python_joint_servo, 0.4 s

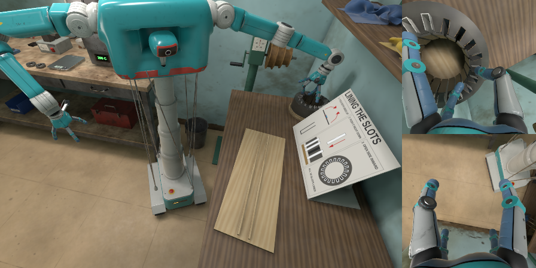R joints -11 91 -48 120 65 -51 8, 103 -485 918, -25 2 -97, 87 45 -21, 126, tips 0 -73 123, 72 0 123, 0 72 123, -72 0 123. L joints 5 74 -7 30 -91 89 -154, 183 776 1004, -7 -25 -97, -11 -96 25, 32, tips 0 23 123, 96 0 108, 0 -23 123, -96 0 108. Torso joints 652. Base. Camera 933 -71 1605, -67 21 -71, 26 96 3
right.servo_j([-0.198, 1.592, -0.844, 2.101, 1.133, -0.898, 0.147])
right.gripper.move(0.126)
right.move_thumb(0.000, -0.073, 0.123)
right.move_index(0.072, 0.000, 0.123)
right.move_middle(0.000, 0.072, 0.123)
right.move_ring(-0.072, 0.000, 0.123)
left.servo_j([0.091, 1.299, -0.129, 0.518, -1.591, 1.562, -2.688])
left.gripper.move(0.032)
left.move_thumb(0.000, 0.023, 0.123)
left.move_index(0.096, 0.000, 0.108)
left.move_middle(0.000, -0.023, 0.123)
left.move_ring(-0.096, 0.000, 0.108)
torso.move(0.652)
base.move(0.000, 0.000, 0.000)

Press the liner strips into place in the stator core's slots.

left.servo_j([-0.113, 1.348, -0.041, 0.681, -1.498, 1.544, -2.636])
left.gripper.move(0.033)
left.move_thumb(0.000, 0.023, 0.122)
left.move_ring(-0.096, 0.000, 0.109)
